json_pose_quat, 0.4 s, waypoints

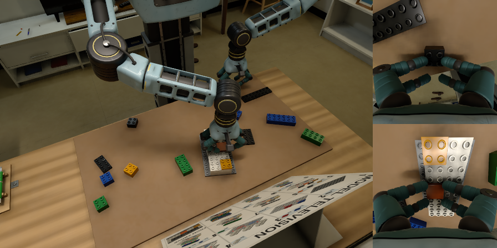R 491 -42 37, 0 0 -100, -31 -95 0, 21, tips 19 -18 109, 19 19 109, -19 19 109, -19 -18 109. L 221 154 18, 0 0 -100, -28 -96 0, 20, tips 19 17 110, 19 -19 110, -19 -15 109, -19 15 109. Base. Camera 879 -295 682, -62 22 -75, 39 92 -5
{"right": {"position": [0.491, -0.042, 0.037], "rotation": [0.000, 0.988, -0.157, -0.002], "gripper": 0.021, "thumb": [0.019, -0.018, 0.109], "index": [0.019, 0.019, 0.109], "middle": [-0.019, 0.019, 0.109], "ring": [-0.019, -0.018, 0.109]}, "left": {"position": [0.221, 0.154, 0.018], "rotation": [0.001, 0.990, -0.140, 0.002], "gripper": 0.020, "thumb": [0.019, 0.017, 0.110], "index": [0.019, -0.019, 0.110], "middle": [-0.019, -0.015, 0.109], "ring": [-0.019, 0.015, 0.109]}, "base": [0.000, 0.000, 0.000]}

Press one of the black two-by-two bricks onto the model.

{"right": {"position": [0.473, -0.058, 0.055], "rotation": [0.001, 0.986, -0.166, -0.002], "gripper": 0.033, "thumb": [0.019, -0.025, 0.109], "index": [0.019, 0.025, 0.109], "middle": [-0.019, 0.025, 0.109], "ring": [-0.019, -0.025, 0.109]}, "left": {"position": [0.221, 0.154, 0.016], "rotation": [0.001, 0.990, -0.140, 0.000], "gripper": 0.005, "thumb": [0.019, 0.011, 0.106], "index": [0.019, -0.008, 0.105], "middle": [-0.019, -0.010, 0.105], "ring": [-0.019, 0.008, 0.105]}}
